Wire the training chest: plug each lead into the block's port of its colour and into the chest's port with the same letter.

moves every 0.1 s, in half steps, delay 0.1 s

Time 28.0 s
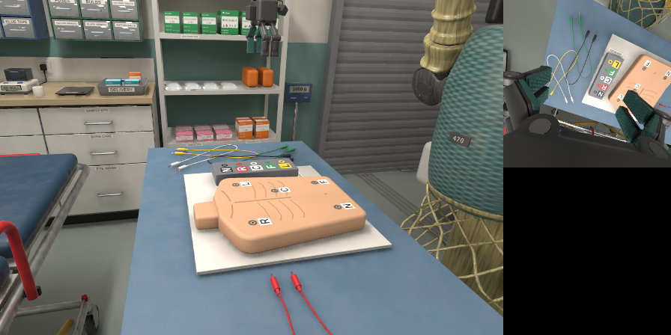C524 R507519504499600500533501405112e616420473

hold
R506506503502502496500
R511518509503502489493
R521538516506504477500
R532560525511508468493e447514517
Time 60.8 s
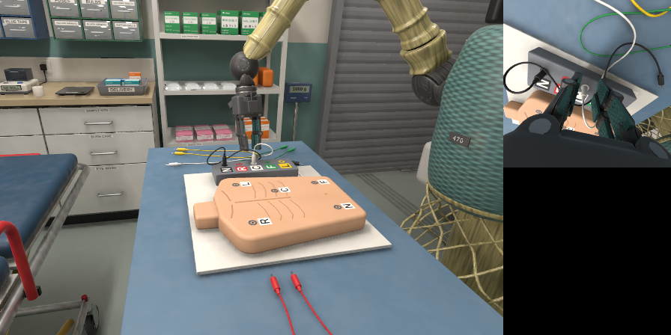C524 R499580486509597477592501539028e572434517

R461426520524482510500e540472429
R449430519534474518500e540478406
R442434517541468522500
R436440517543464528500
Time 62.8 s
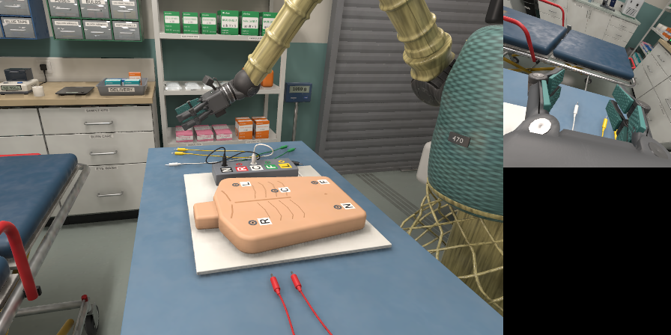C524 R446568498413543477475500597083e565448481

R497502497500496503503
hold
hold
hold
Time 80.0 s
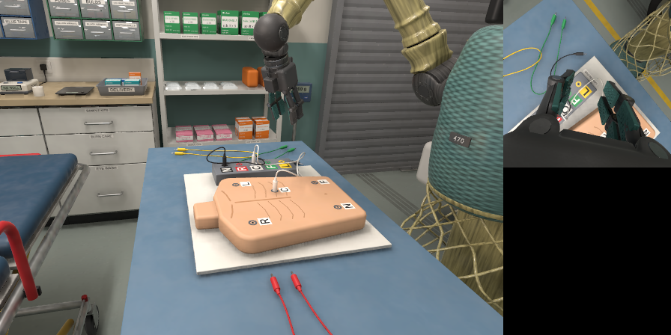C524 R527558481533591526563499422057e578432531

R523508550515558475500
R524506549510558473506
R522508549508560473500
R520508550505560473507
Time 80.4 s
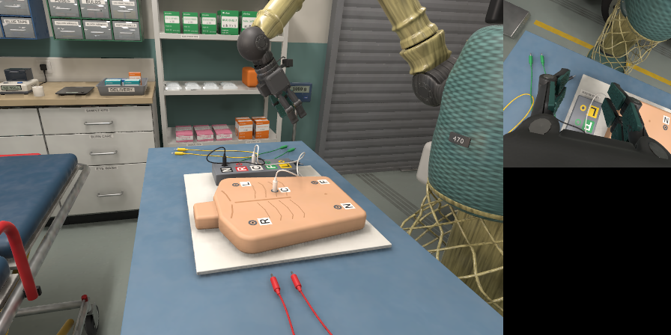C524 R532559492558580513522499402071e574435537

R522508549502558473500
R522506546499556476505e496522573
R519506540496548479500
R514506531496538482500
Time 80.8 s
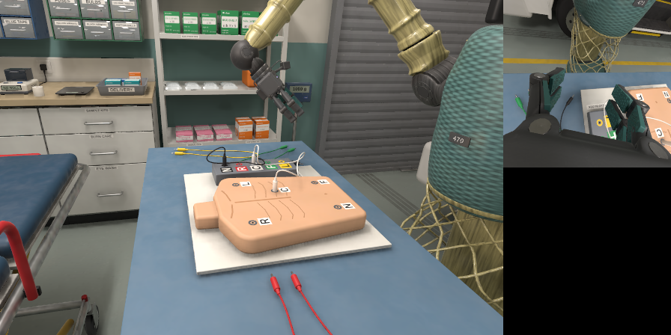C524 R536561503572568484479500402084e573440551

R510504519497526489500
R505500509499514493500
R503498503500506497500
R501500501
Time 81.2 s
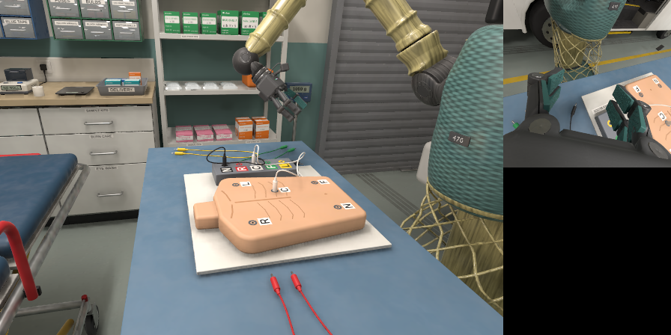C524 R538562507573561470462500407084e574441557

R500500500500500500500
R501500499
hold
hold
hold
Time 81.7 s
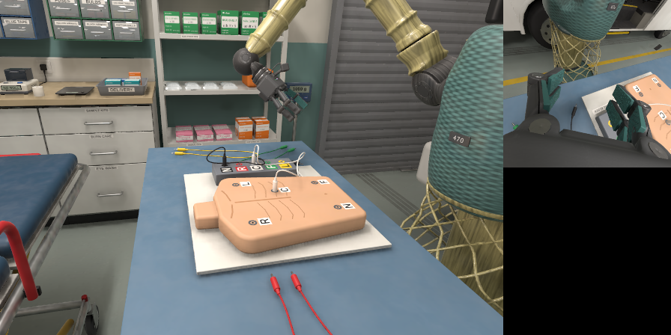C524 R538562507573561470462500408084e574441557

R497510503499502496497
R493524507496502493484
R486544514493504484500
R478562518489506477483
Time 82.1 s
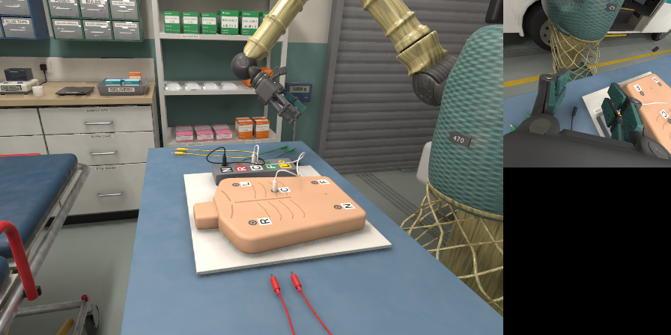C524 R536567508576556467460500408068e568447558

R474580522486506471500
R474590522485508470486
R483586517488508476500e433606523
R494576508490506481500e450588515
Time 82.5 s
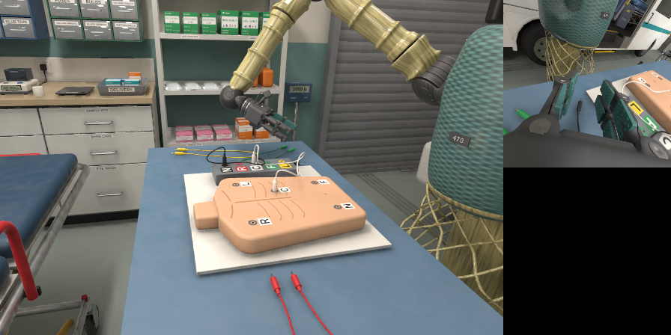C524 R531586513584535458456500410042e552470563

R506560497495502489500e465562504
R511546492499502496500
R511528492
R509514495499500501497
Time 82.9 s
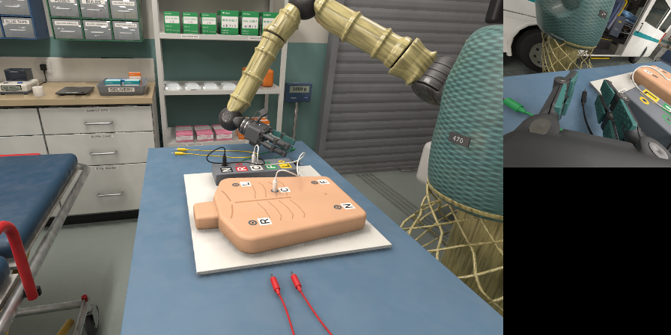C524 R532596512585529456454500411042e546480563

R504506496
R503504497
hold
hold
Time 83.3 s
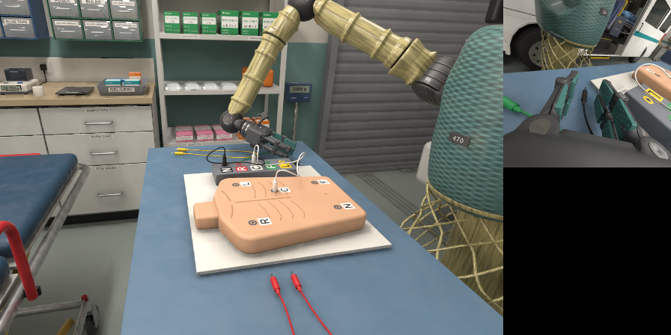C524 R533598512585529456455499411039e545480563

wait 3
R500498497
hold
R501498499
hold
hold
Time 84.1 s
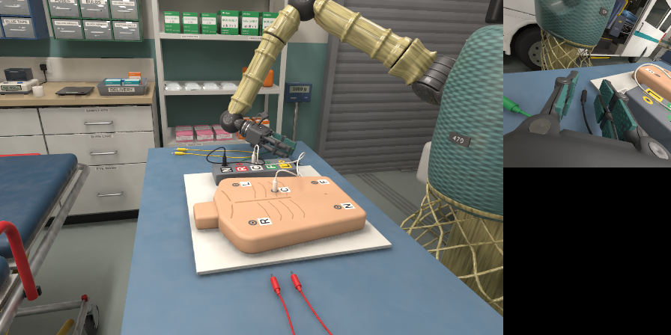C524 R533597512585529456455500411039e546480563

R501500499500500500487
R503504497
R504506496
R504508496501498499500
R506508497
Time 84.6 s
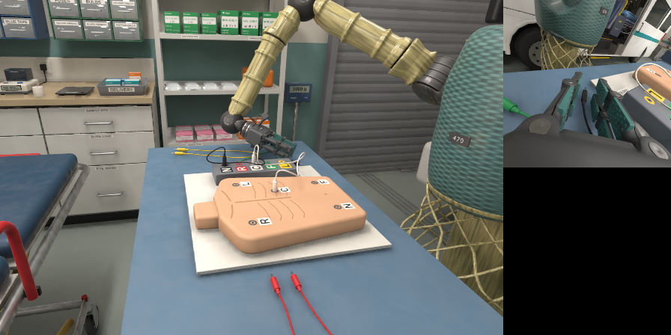C524 R534598511585529457455500411026e545481562

R507508496
R509506495
R506506494
R506506494
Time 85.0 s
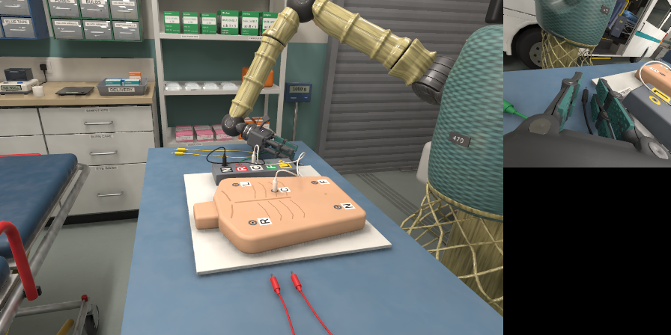C524 R535600511586529457455500410026e544482562

R506506494
R506506494
R506506494
R509506495
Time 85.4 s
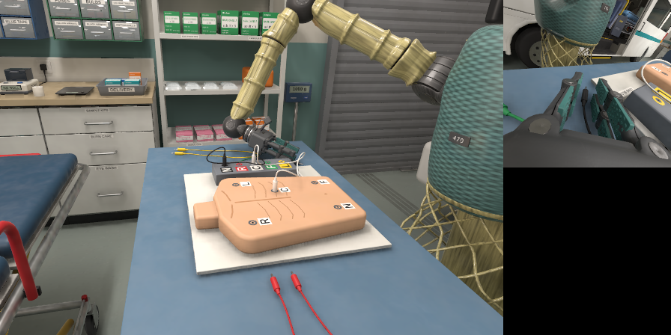C524 R536602509586529457455500410026e544482561

R509506495
R509506495
R500498500
hold
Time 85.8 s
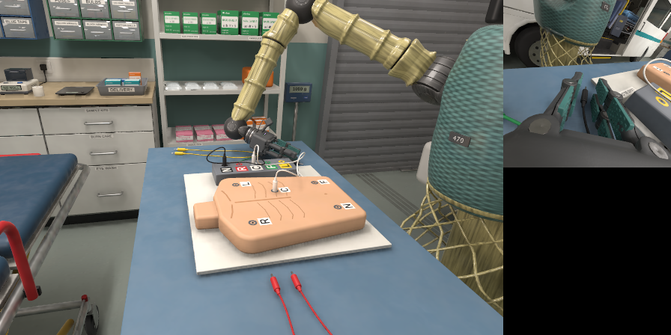C524 R537602509586529457455500411026e544482561

hold
hold
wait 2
R500500500500500500474
hold
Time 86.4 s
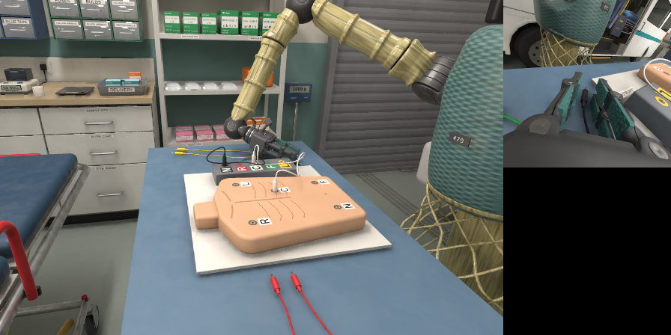C524 R537602509586529457455500410026e544482561

R501500499
hold
hold
hold
R501490499
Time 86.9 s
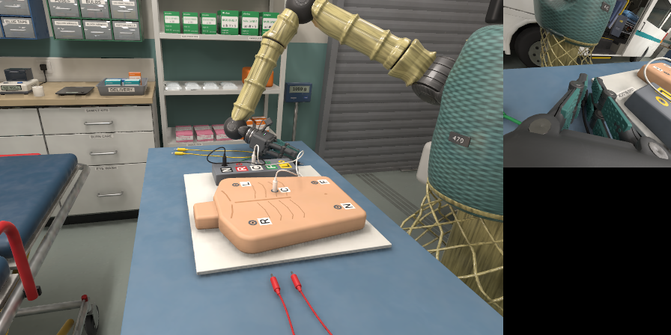C524 R537602509586529457455500410011e544482561

R501476499501498501500
R500456494501496504500
R499436487503492509500
R498418474508486517500
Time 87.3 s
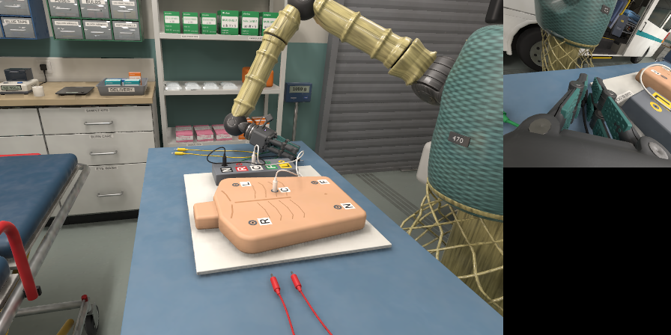C524 R537596508586531459457500410011e547474560

R498404460511478526500
R497394448512470536500
R496392440512464541500
R494394436512462544500e581390428
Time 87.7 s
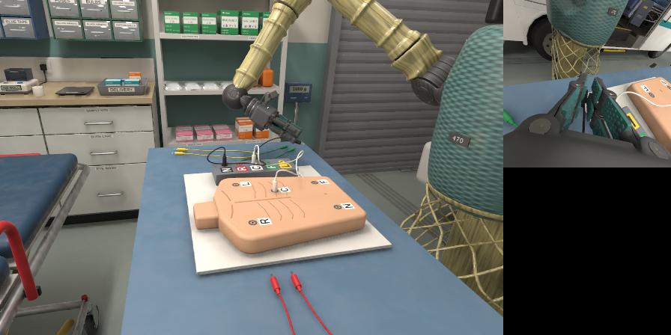C524 R536574499582552478474499403011e561450547

R493400432508464545500e586402434
R492414422503464547500e582414432
R492432408500464547500e574430432
R494458392496464545500
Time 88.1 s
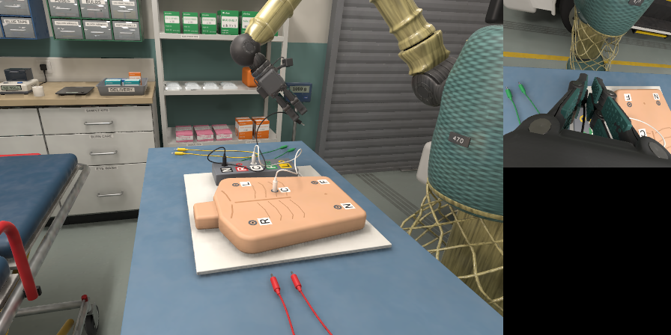C524 R534554483562579502502500400011e578431532

R493478382492464547500
R494490375489462546500
R498496374486464546500
R511504376482464545500
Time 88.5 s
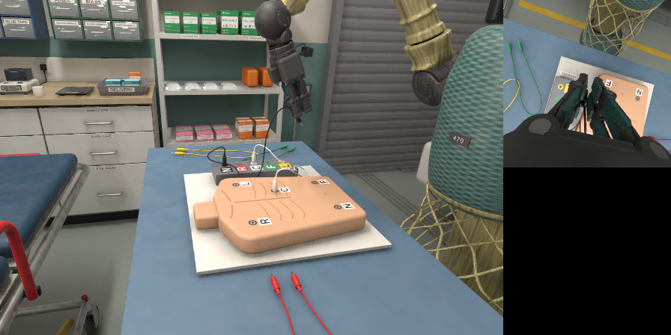C524 R533549457529595510531501405011e590423515

R525512382478464543500e548476457
R542522391475464541500e550478466
R554532395474464539500e552480461
R557542406474468533500e543486453
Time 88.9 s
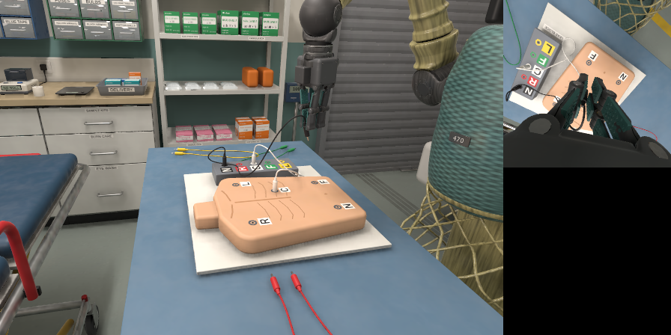C524 R539553432497600499555501417011e601418504

R551550420477474525500e529494444
R535562436483482517500e508506434
R522572451489490508500
R511570465494496503500
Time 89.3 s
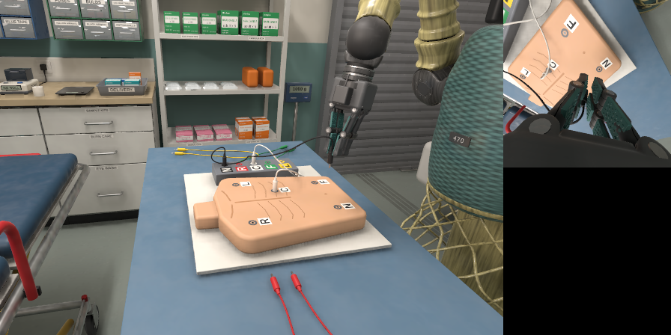C524 R549564415481597483569501428011e605419489

R505564476
R503544486
R502526493
R500512497
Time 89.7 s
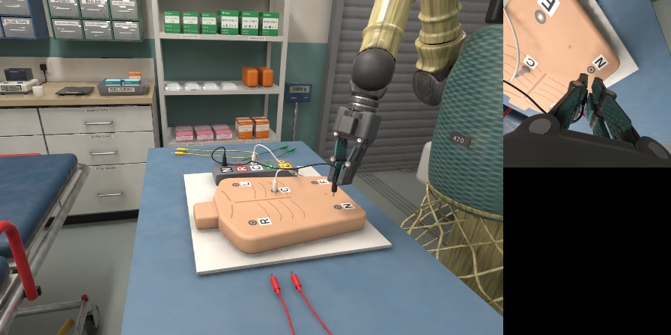C524 R550576410481596482570501428011e602423479

hold
R500502500
hold
hold
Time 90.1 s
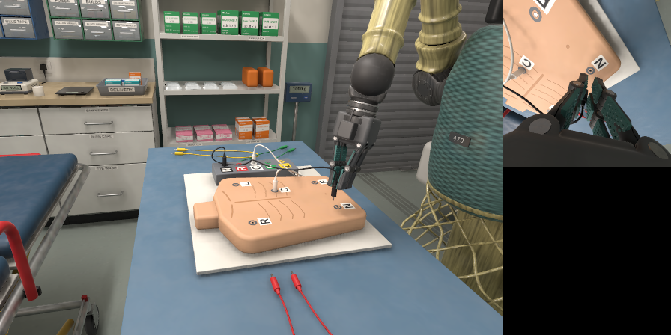C524 R550577410481596482570500428011e601423478

hold
R503502500
R506504503499500501500
R506506506
R507506507
R506506506
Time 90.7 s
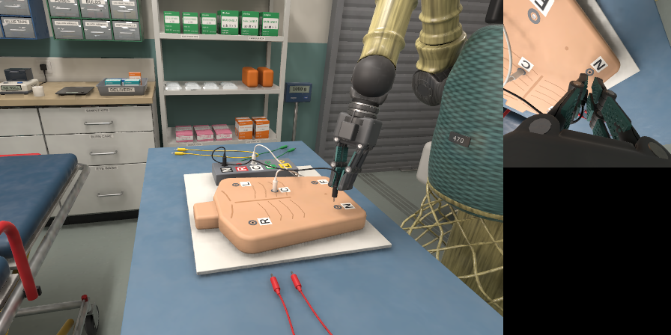C524 R551578411480596481570500428011e602423477

R507506504
R507506504
R507506507
R507506507
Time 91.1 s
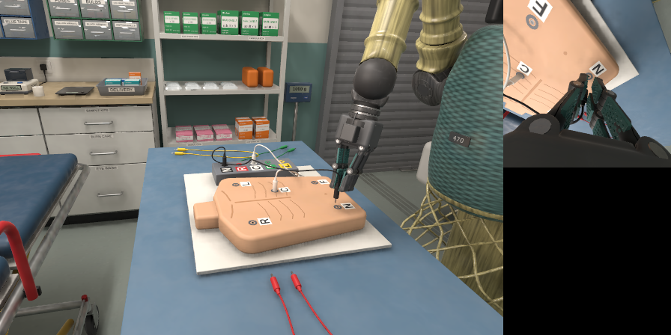C524 R553580412480596481570500428011e603423477

R507506507
R507504504
R507504504
R504506504
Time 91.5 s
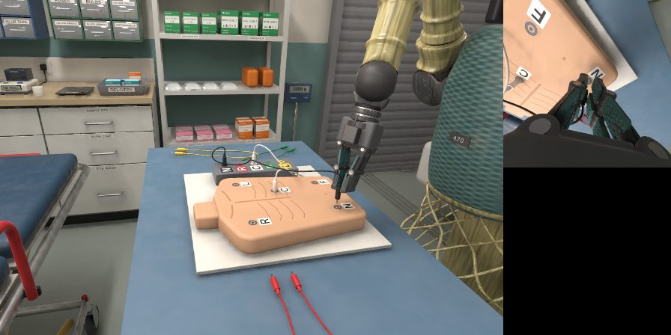C524 R554581414480596481570500428011e604423476

R504508504
R503510503
R503510503
R501510501
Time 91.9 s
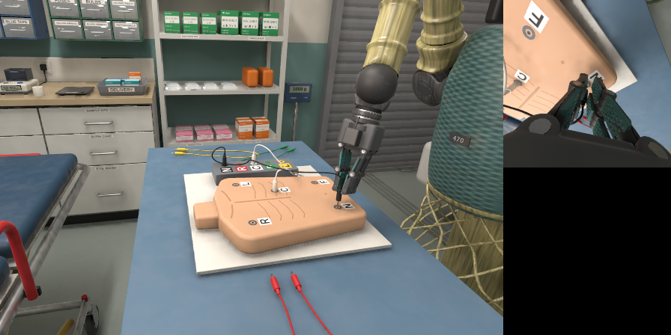C524 R555583414480596481570500428011e603424474

R500510500
R500512500
R500512500
R500510500
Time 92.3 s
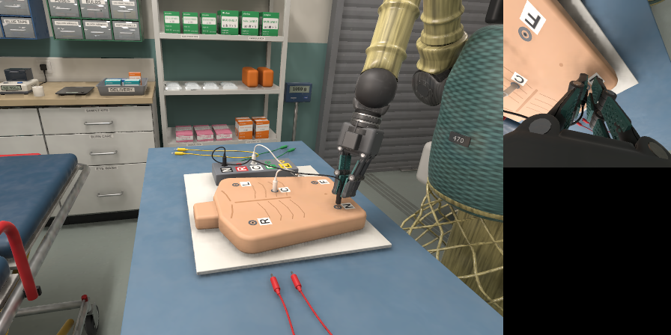C524 R555585414480596481570500428011e603425473

hold
hold
hold
R500504500
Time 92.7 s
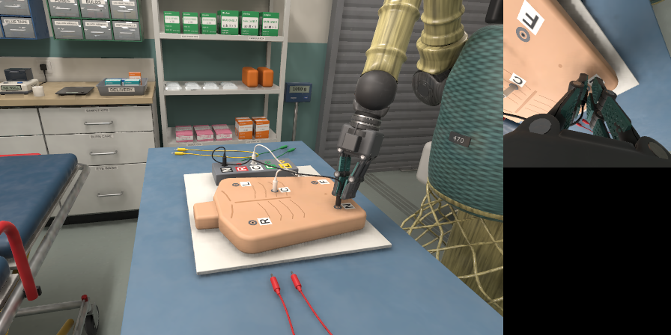C524 R555585414480596481570500428011e603425472

R500508500
R501512501
R503516500
R503520500
R503524500
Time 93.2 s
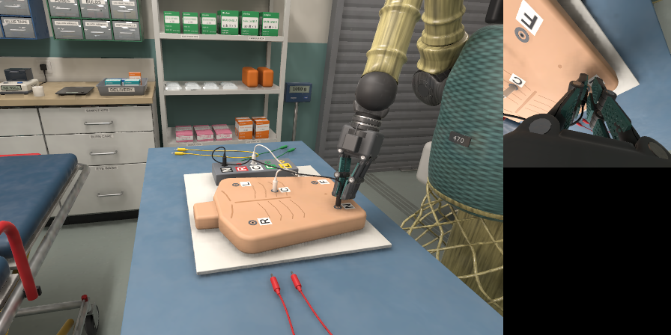C524 R555586415479596480570500428011e604425470

R501526501
R501522501
hold
hold
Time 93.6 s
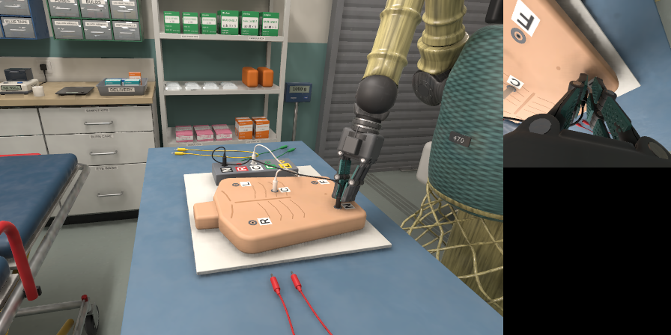C524 R555587415478595479570500428011e604426469

R501508501
R503500500
R503498500
R503498500
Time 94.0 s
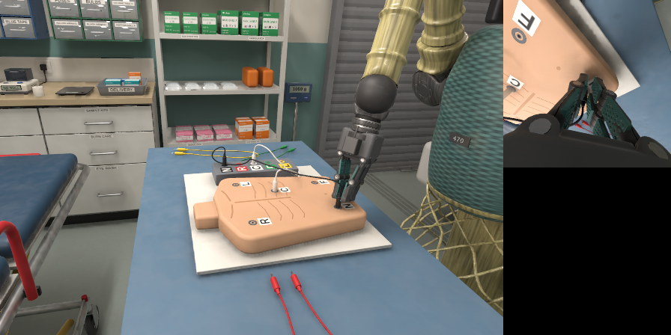C524 R555587415480596481570500428011e603426470

hold
hold
R503496500
hold
R503494500
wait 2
R500500500
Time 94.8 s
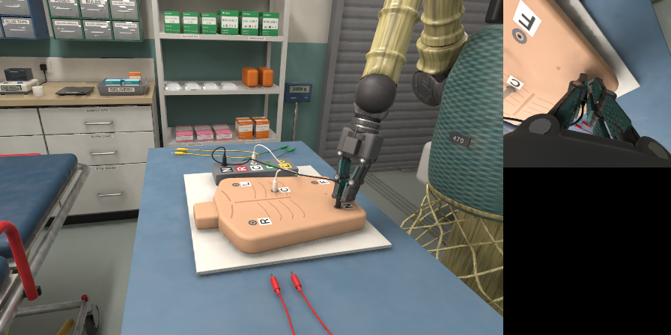C524 R555587414480596481570500428011e603426470

hold
hold
hold
R500498500500500500517
hold
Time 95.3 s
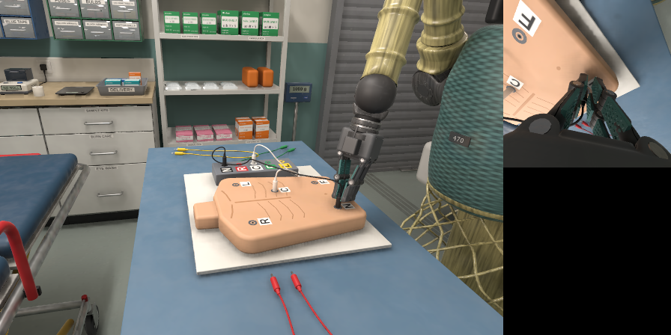C524 R555587415480596481570500428011e602426471

hold
R503500500
R503496500
R504486502
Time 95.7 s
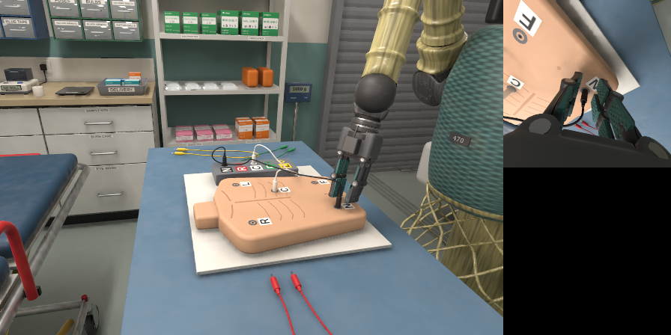C524 R555587415480596481570500428028e603426471

R505470509
R507452516500504497500
R502436523502508496500
R488424534503516494500
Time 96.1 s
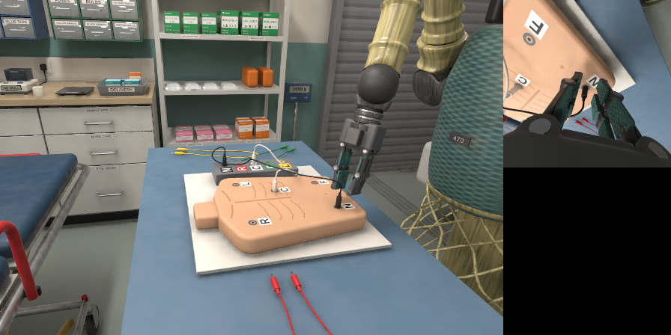C524 R556579417481596482568500427028e606420481

R471420545507526490500
R451422553509538486500
R437432558512544483503
R432446559510550482500
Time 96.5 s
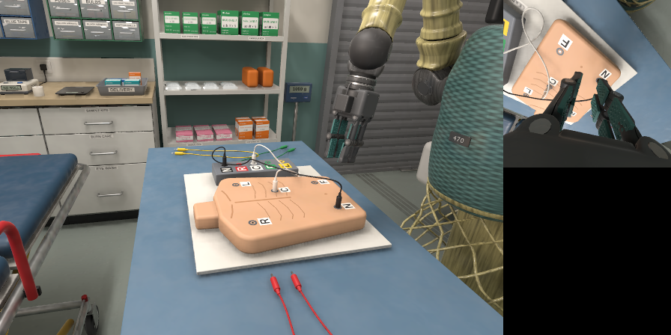C524 R549562427485598490550499414028e609416496

R435464557507554482505e480504519
R438482554507558482500e472510505
R438496554505558482504
R440504553503558483500
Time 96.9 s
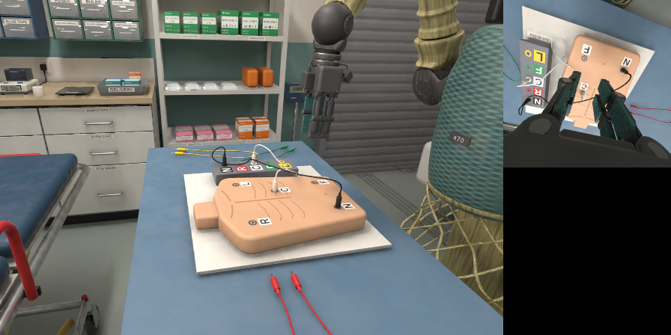C524 R535555440498600499511499401036e603418500

R441506551500560483503
R442506550498560483500
R441506548496558484504
R440506550495560486500
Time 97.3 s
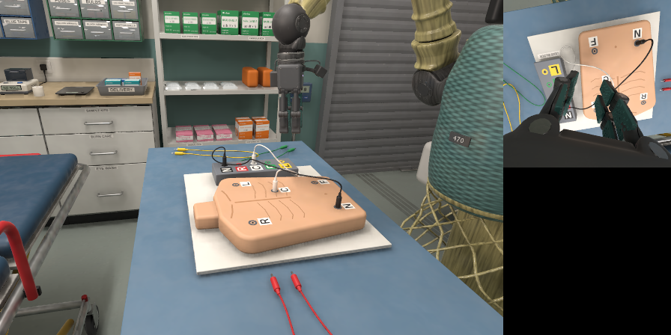C524 R522556451510599496466499406044e593422502

R442506550492560486503
R442506550490558487500
R440504550489558488504
R441504548489558488500
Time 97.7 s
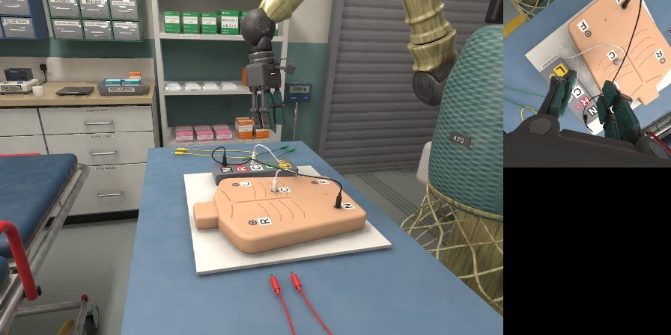C524 R508558462517597483428500430051e585426509

R442504550487560490503e469518552
R441506548486560494500
R441506548485558495504
R440504550483558497500
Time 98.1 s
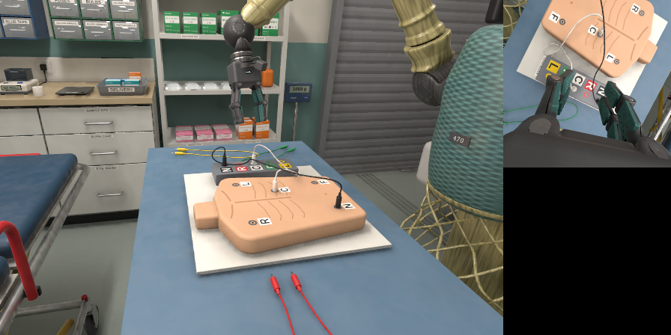C524 R495559473512593466405500469058e578430520

R438504548483560500503
R440504550483560500500
R441504548483560502504
R440504550484560504500
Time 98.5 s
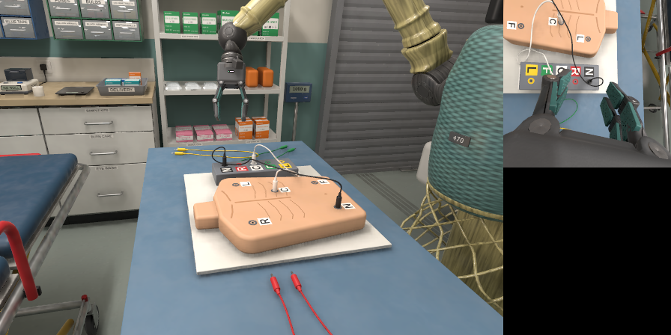C524 R482560484495588452401501513066e576433531

R440504550484560507503
R440504550486560508500
R440504550487558510504
R437502550488560514500
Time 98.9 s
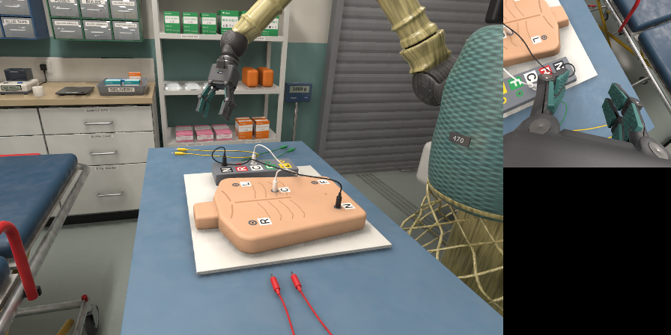C524 R468561495469581450417502555073e575435540

R438502551490560515503
R438504551490560515500
R438504551493560515504
R438504551494560517500
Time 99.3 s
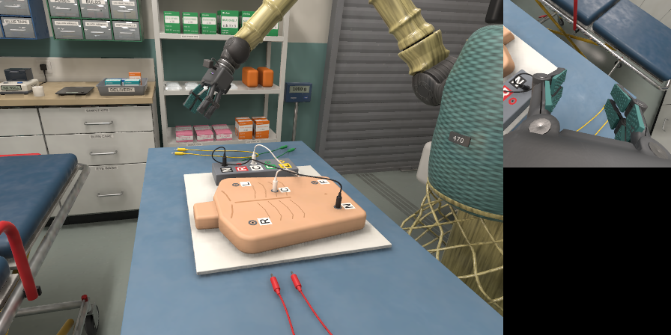C524 R454562507441573464449501586080e574441555

R441502548497558517500e481572610
R450500546498552516500e479568582
R458498535500542514503e478554552
R474496519500526511500e484534527
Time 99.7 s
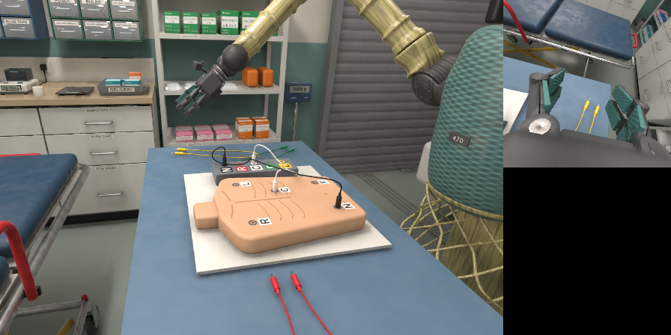C524 R442564518425565490488501599084e569454571

R487494510501514507500e488518511
R494496503500506503500
hold
R499498499501502501500
